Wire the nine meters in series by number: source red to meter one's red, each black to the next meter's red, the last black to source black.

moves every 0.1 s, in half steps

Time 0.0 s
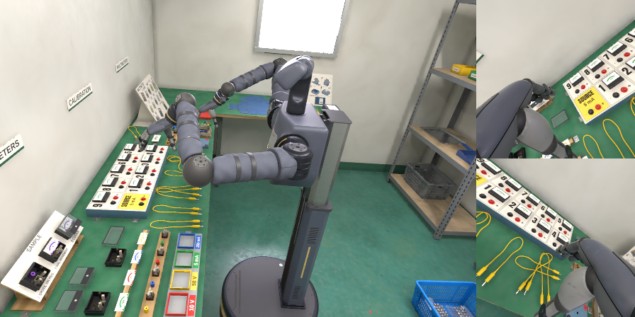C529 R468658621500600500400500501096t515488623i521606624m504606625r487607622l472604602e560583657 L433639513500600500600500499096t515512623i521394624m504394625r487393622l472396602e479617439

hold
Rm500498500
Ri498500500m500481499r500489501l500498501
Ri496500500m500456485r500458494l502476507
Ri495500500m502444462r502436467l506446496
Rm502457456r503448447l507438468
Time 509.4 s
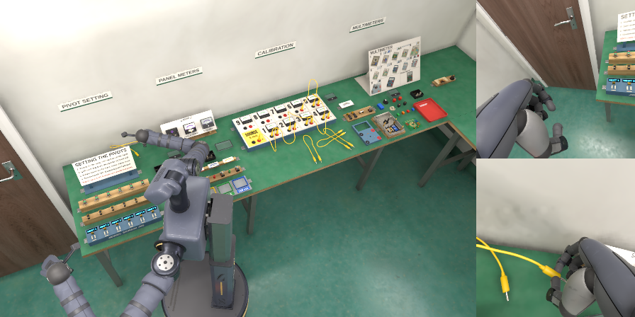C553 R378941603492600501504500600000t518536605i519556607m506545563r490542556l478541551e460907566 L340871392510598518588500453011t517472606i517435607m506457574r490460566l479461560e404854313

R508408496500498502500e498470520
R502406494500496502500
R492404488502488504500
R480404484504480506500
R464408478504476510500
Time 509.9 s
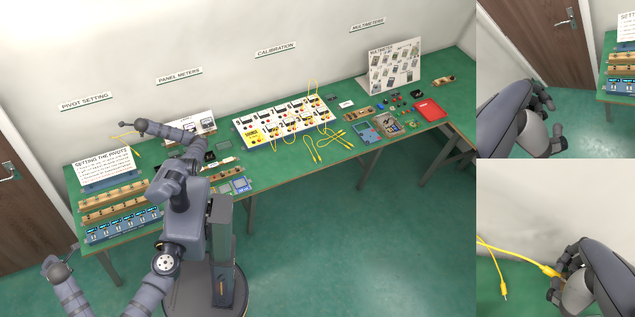C553 R378918601489599501498499600000t518536605i519556607m506545563r490542556l478541551e459899571 L340871392510598518588500453011t517472606i517435607m506457574r490460566l479461560e404854313

R448414472504472512500e472460522
R434422470506472512500
R424426472506472510500
R420430472506472510500
R420430470504472512500
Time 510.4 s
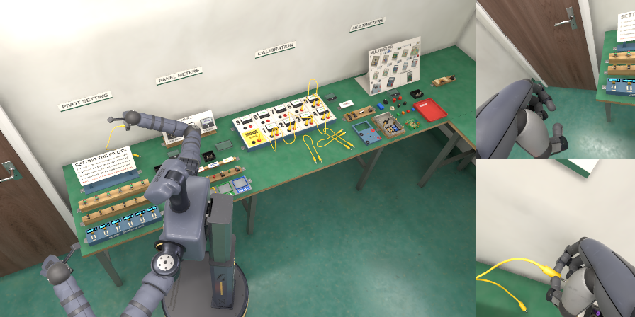C553 R361896594480598502473492596000t518536605i519556607m506545563r490542556l478541551e449886577 L340871391510598518588500453011t517472606i517435607m506457574r490460566l479461560e404854313

R420432470504472514500
R420430472504472514500
R422428472504472512500
R430422474506472512500
R448412480506472512500
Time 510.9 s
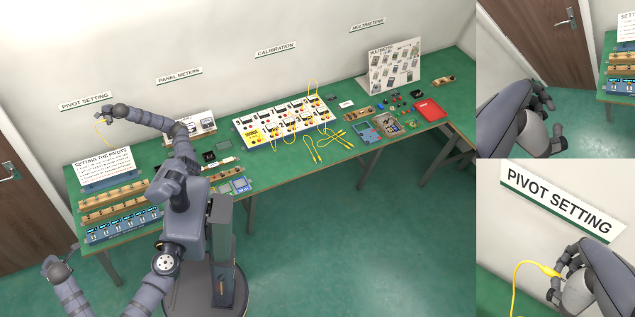C553 R338875586469595500449483584000t518536605i519556607m506545563r490542556l478541551e431881576 L340871392510598518588500453011t517472606i517435607m506457574r490460566l479461560e404854313

R464402486506470514500
R476394490506470514500
R482392492506470514500
R484392492506470514500
R484392492506470512500
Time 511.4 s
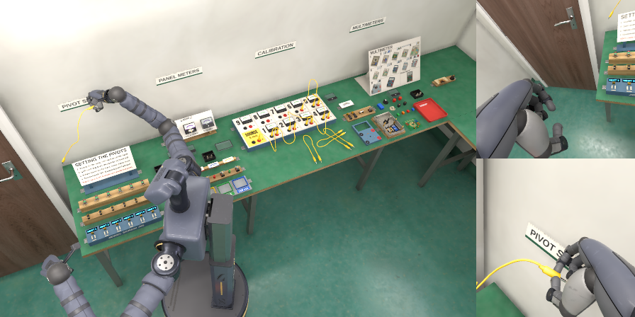C553 R331848583459591495431472566000t518536605i519556607m506545563r490542556l478541551e419873574 L340871392509598518588500453011t517472606i517435607m506457574r490460566l479461560e404854313

R484392494506470512500
R484390494506470514500t503519489i504480484r500501499
R484390494506470514500
R486392492506470514500
R492404482506468514500
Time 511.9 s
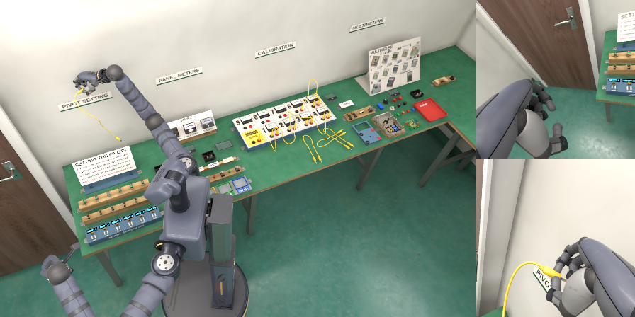C553 R326818581451586487419461543000t517536605i519556607m506545563r490543556l478541551e406857568 L340871392510598518588500453011t517472606i517435607m506457574r490460566l479461560e404854313

R504418472506468514500
R522440458506468514500
R538456444506466514500
R546468436508466514500
R548472432508464514500
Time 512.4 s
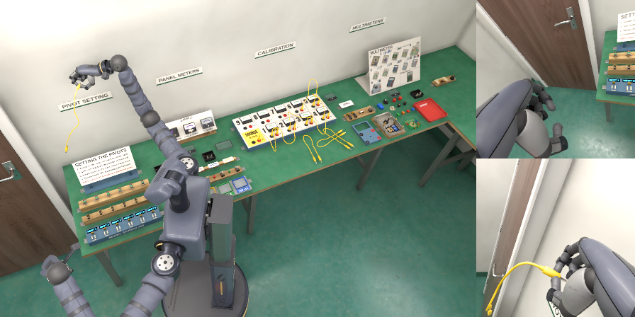C553 R331803570447582477415450517000t517536605i519556607m506545563r490543556l478541551e403850566 L340871391510598518588500453011t517472606i517435607m506457574r490460566l479461560e404854313

R548474430506464514500
R548474430506464514500
R548476434506466512500
R544478440506468512500
R532482452504474508500
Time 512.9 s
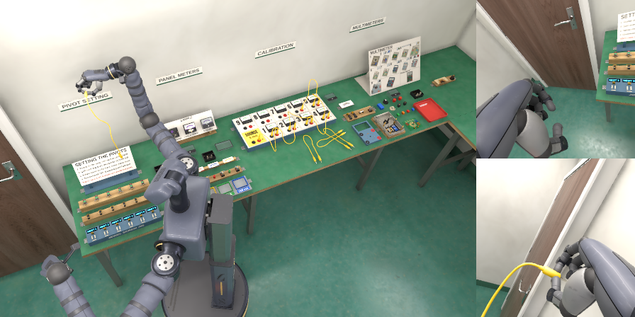C553 R345796550446576465423438485000t517536605i519556607m506545563r490543556l478541551e402852565 L340871391510598518588500453011t517472606i517435607m506457574r490460566l479461560e404854313

R520488468502484506500
R510494484500492502500t504519490i504480484
hold
hold
hold
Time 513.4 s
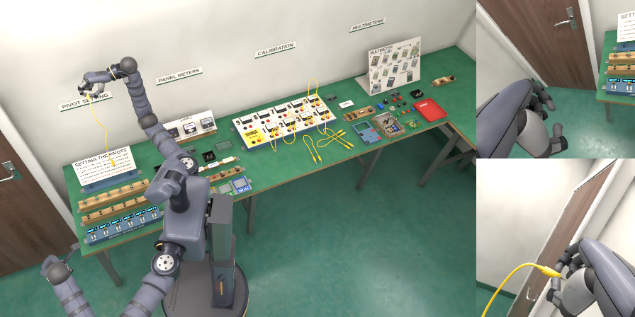C553 R348794545447575461426437478000t517536605i519556607m506545563r490543556l478541551e401851564 L340871391510598518588500453011t517472606i517435607m506457574r490460566l479461560e404854313

hold
hold
hold
hold
hold
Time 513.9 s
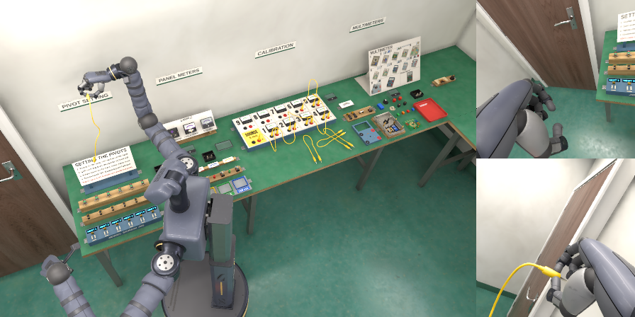C553 R348794545447575461426437478000t517536605i519556607m506545563r490543556l478541551e401851564 L340871391510598518588500453011t517472606i517435607m506457574r490460566l479461560e404854313

hold
hold
hold
hold
hold
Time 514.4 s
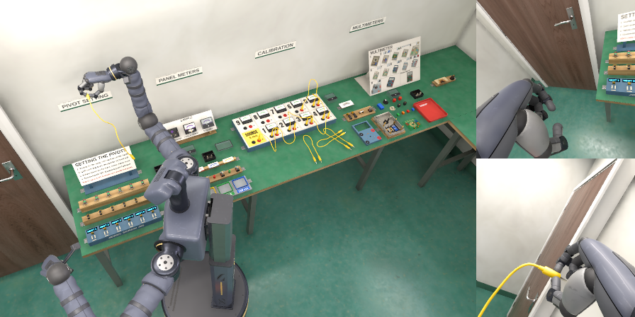C553 R348794545447575461426437478000t517536605i519556607m506545563r490543556l478541551e401851564 L340871391510598518588500453011t517472606i517435607m506457574r490460566l479461560e404854313

hold
hold
hold
Rt505519490
hold
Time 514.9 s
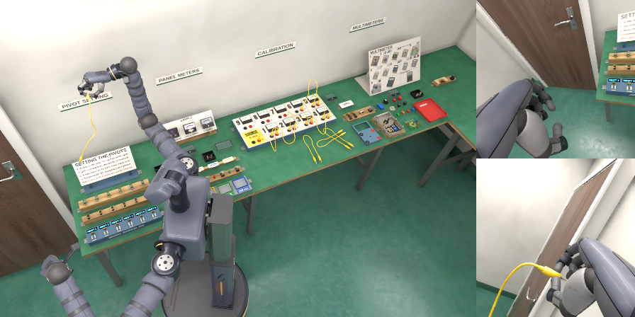C553 R348794545447575461426437478000t517536605i519556607m506545563r490543556l478541551e401851564 L340871391510598518588500453011t517472606i517435607m506457574r490460566l479461560e404854313

hold
hold
hold
hold
hold
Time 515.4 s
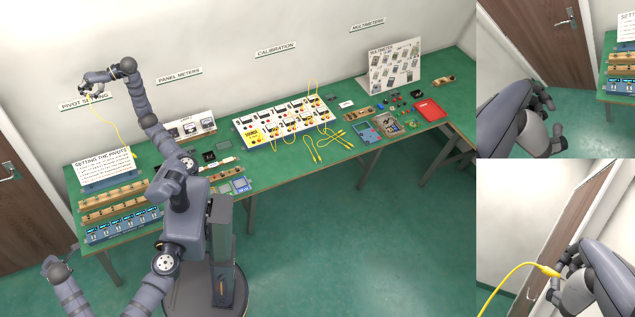C553 R348794545447575461426437478000t518536605i519555607m506545563r490543556l478541551e401851564 L340871391510598518588500453011t517472606i517435607m506457574r490460566l479461560e404854313

hold
hold
hold
hold
hold
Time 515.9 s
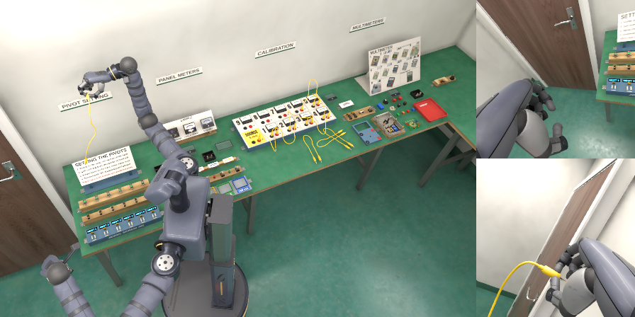C553 R348794545447575461426437478000t518536605i519555607m506545563r490543556l478541551e401851564 L340871391510598518588500453011t517472606i517435607m506457574r490460566l479461560e404854313

hold
hold
hold
hold
hold
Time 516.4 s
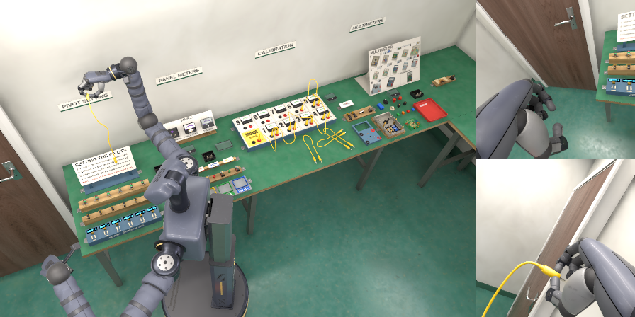C553 R348794545447575461426437478000t518536605i519555607m506545563r490543556l478541551e401851564 L340871391510598518588500453011t517472606i517435607m506457574r490460566l479461560e404854313

hold
hold
hold
hold
hold
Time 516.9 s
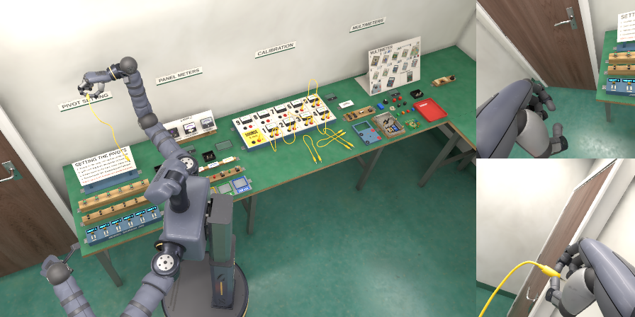C553 R348794545447575461426437478000t518536605i519555607m506545563r490543556l478541551e401851564 L340871391510598518588500453011t517472606i517435607m506457574r490460566l479461560e404854313

hold
hold
hold
hold
hold
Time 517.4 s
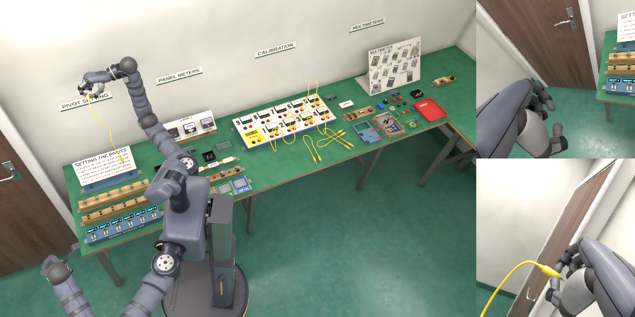C553 R348794545447575461426437478000t518536605i519555607m506545563r490543556l478541551e401851564 L340871391510598518588500453011t517472606i517435607m506457574r490460566l479461560e404854313

hold
hold
hold
hold
hold
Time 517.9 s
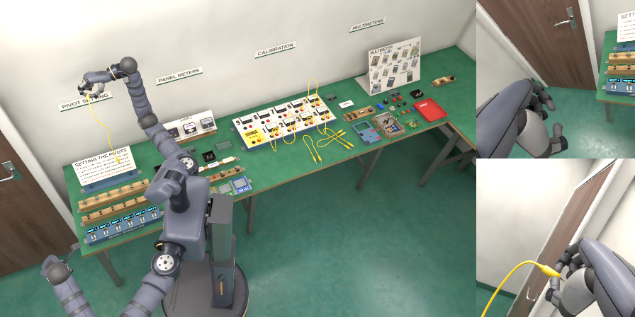C553 R348794545447575461426437478000t518536605i519555607m506545563r490543556l478541551e401851564 L340871391510598518588500453011t517472606i517435607m506457574r490460566l479461560e404854313

hold
hold
B500500507
B500500519
L500500498 B500500535
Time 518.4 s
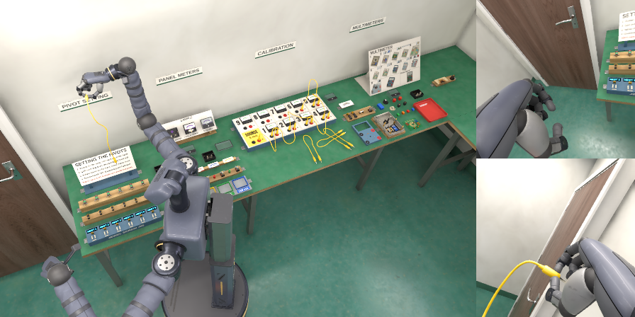C553 R346794543448575460426437477000t518536606i519555607m506545563r490543556l478541551e398851562 L342871389509598518589500455011t517472606i517435607m506457574r490460566l479461560e406854312

R498498494 L500500494 B500500549
B500500561
R498498494 B500500568
Rt504519490i505480483 L502500498 B500500572
B500500573
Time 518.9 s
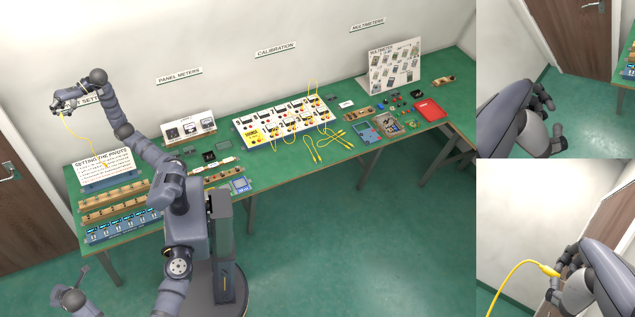C553 R325794514458575449433437461000t519536606i519555607m506545563r490543556l478541551e373851545 L356871363505598520597500476011t517472606i517435607m506457574r490460566l479461560e437854302

B500500572
R502500500 B500500566
B500500557
B500500545
B500500531
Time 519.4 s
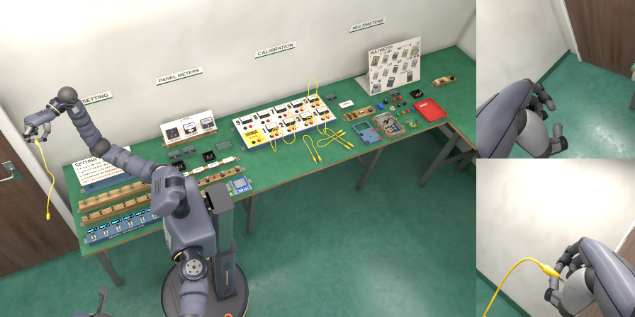C553 R313794480471575441444437447000t520535606i519555607m506545563r490543556l478541551e351851522 L377871340500598521600500499011t517472606i517435607m506457574r490460566l479461560e469854300

R500500506 B500500516
R500500508 L496500506 B498500504
B493500499
L500498502 B485500499
B477500500
